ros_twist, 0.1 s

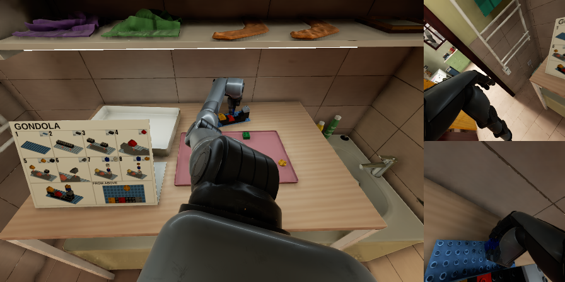R 183 -889 36, 1 0 -100, 3 -100 0, 23, tips 16 24 123, 25 64 125, 6 65 124, -13 42 57. L 552 86 349, 0 0 -100, -100 0 0, 96, tips 17 13 122, 29 -106 123, 6 -107 125, -18 -107 121. Base. Head -75 45. Camera 72 -79 595, 19 -69 -70, -96 -27 0

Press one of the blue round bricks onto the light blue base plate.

right_twist: {linear: {x: 0.002, y: 0.001, z: -0.007}, angular: {x: -0.01, y: -0.05, z: -0.14}}
right_gripper: {position: 0.008}
right_thumb: {thumb_x: 0.000, thumb_y: 0.000, thumb_z: 0.000}
right_index: {index_x: 0.000, index_y: 0.000, index_z: 0.000}
right_middle: {middle_x: 0.000, middle_y: 0.000, middle_z: 0.000}
right_ring: {ring_x: 0.000, ring_y: 0.000, ring_z: 0.000}
left_twist: {linear: {x: 0.000, y: 0.000, z: 0.000}, angular: {x: 0.00, y: 0.00, z: 0.00}}
left_gripper: {position: 0.096}
left_thumb: {thumb_x: 0.000, thumb_y: 0.000, thumb_z: 0.000}
left_index: {index_x: 0.000, index_y: 0.000, index_z: 0.000}
left_middle: {middle_x: 0.000, middle_y: 0.000, middle_z: 0.000}
left_ring: {ring_x: 0.000, ring_y: 0.000, ring_z: 0.000}
cmd_vel: {linear: {x: 0.000, y: 0.000}, angular: {z: 0.00}}
head: {pan: 0.00, tilt: 0.00}
